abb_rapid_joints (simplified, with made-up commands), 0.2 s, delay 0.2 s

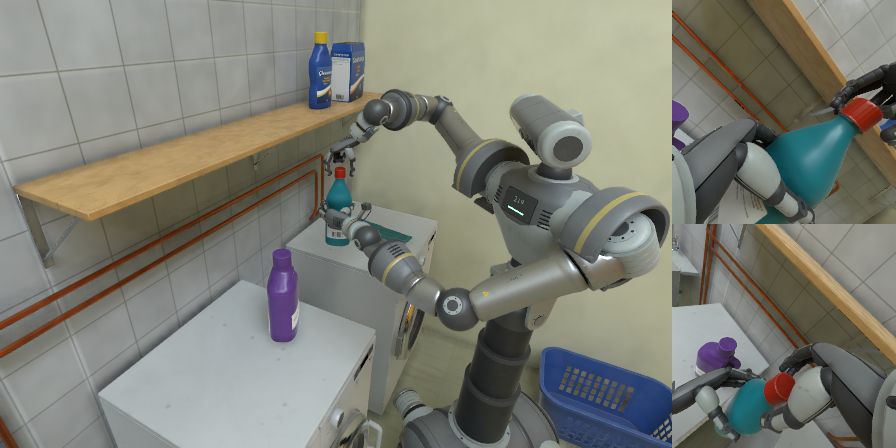R joints 34 110 -19 125 85 -72 63, 393 -423 505, 1 8 -100, 85 -52 -3, 54, tips 12 6 105, 20 72 106, 5 72 105, -8 34 56, -18 33 50. L joints 49 -17 -72 71 -128 9 -99, 400 -421 402, -42 -91 3, -91 42 1, 78, tips 11 10 103, 17 -82 106, 3 -79 106, -11 -79 103, -24 -78 91. Torso joints 420. Camera 788 597 910, -31 -83 -47, -94 34 3
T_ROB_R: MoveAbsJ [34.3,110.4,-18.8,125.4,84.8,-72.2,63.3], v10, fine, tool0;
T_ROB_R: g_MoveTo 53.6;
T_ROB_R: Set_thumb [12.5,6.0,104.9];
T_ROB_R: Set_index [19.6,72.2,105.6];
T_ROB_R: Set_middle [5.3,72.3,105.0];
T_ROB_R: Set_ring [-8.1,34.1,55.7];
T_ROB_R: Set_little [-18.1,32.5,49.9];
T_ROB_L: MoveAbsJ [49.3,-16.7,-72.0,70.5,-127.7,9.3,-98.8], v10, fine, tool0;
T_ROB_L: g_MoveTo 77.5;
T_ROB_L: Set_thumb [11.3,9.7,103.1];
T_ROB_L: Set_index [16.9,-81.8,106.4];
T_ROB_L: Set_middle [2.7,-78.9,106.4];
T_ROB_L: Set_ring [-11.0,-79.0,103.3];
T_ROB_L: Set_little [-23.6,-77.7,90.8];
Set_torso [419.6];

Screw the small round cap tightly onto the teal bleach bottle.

T_ROB_R: MoveAbsJ [48.5,112.4,-36.2,120.1,100.6,-59.1,52.4], v400, fine, tool0;
T_ROB_R: g_MoveTo 53.7;
T_ROB_R: Set_thumb [12.5,6.1,104.9];
T_ROB_R: Set_index [19.6,72.4,105.6];
T_ROB_R: Set_middle [5.3,72.4,105.1];
T_ROB_R: Set_ring [-8.1,34.1,55.2];
T_ROB_R: Set_little [-17.9,32.5,49.9];
T_ROB_L: MoveAbsJ [49.1,-16.7,-71.8,70.8,-127.9,9.5,-98.7], v20, fine, tool0;
T_ROB_L: g_MoveTo 62.5;
T_ROB_L: Set_thumb [14.0,-36.2,103.2];
T_ROB_L: Set_index [17.4,-63.6,107.4];
T_ROB_L: Set_middle [3.4,-68.6,105.4];
T_ROB_L: Set_ring [-11.2,-73.1,104.2];
T_ROB_L: Set_little [-23.8,-75.3,91.6];
